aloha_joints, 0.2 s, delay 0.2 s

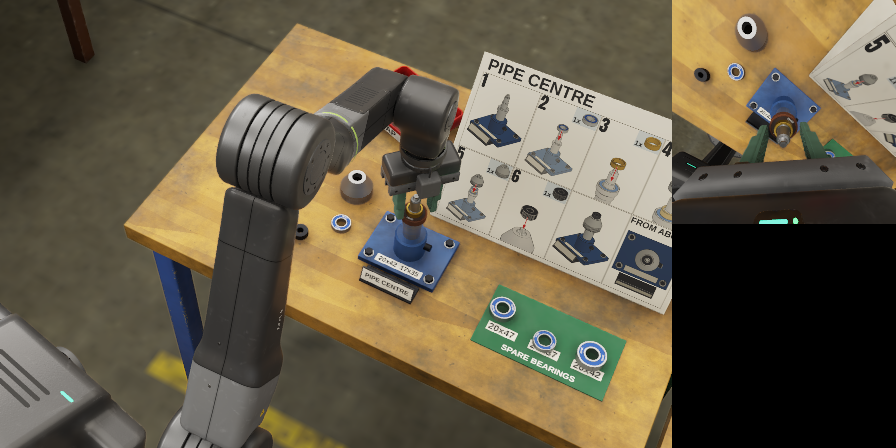R joints 0 35 80 0 66 -42, 572 -64 131, 0 0 -100, 68 -74 0, 44. Torso joints 425. Base. Camera -270 -323 1266, 54 25 -81, 44 -90 1
[-0.003, 0.604, 1.389, -0.002, 1.148, -0.738, 0.40, 0.425, 0.000, 0.000, 0.000]

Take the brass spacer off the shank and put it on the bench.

[-0.003, 0.605, 1.388, -0.002, 1.149, -0.738, 0.13, 0.425, 0.000, 0.000, 0.000]
